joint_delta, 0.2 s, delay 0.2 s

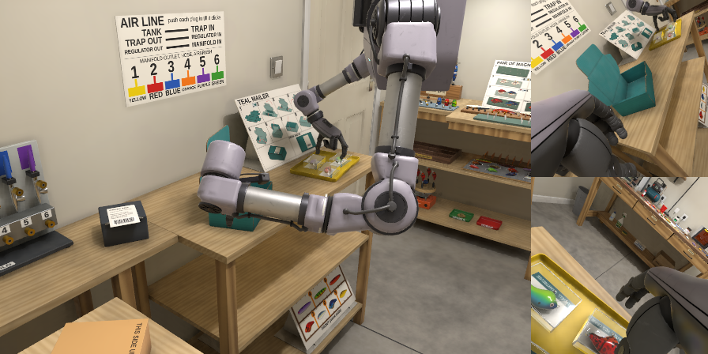R joints -31 64 85 -105 93 12, 147 -502 78, 0 0 -100, -94 33 0, 83, tips 15 -3 124, 25 96 125, 5 96 125, -11 40 66, -27 38 60. L joints -1 30 99 -108 80 110, 391 209 163, 4 -14 -99, -29 95 -14, 31, tips 15 -23 125, 23 -70 126, 5 -70 125, -11 -40 66, -27 -38 59. Torso joints 776. Base. Camera 186 1119 638, 12 -92 -38, -99 -13 0

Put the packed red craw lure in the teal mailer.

R512480500480510506495t500504500i500496500m500496500r500501500l500500500 L500501500500500500500t500500500i500500500r500500500l500500500
